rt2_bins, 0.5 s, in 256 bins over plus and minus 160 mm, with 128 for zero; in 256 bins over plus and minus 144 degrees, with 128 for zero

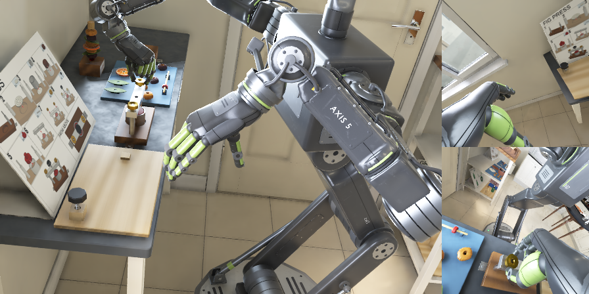R 417 -324 125, -1 -3 -100, -88 48 -1, 13, tips 15 27 124, 15 66 125, 7 45 63, -10 42 56, -22 42 51. L 407 359 325, 0 -1 -100, -100 0 0, 96, tips 15 12 123, 21 -106 124, 4 -106 125, -13 -107 122, -28 -104 102. Base. Camera 613 987 806, -28 -78 -56, -96 26 13

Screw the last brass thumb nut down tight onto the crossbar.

0 128 128 126 128 128 74 255 128 128 128 128 128 128 128 128 128 128 128 128 128 128 128 128 127 128 128 128 128 0 128 128 128 128 128 128 128 128 128 128 128 128 128 128 128 128 128 128
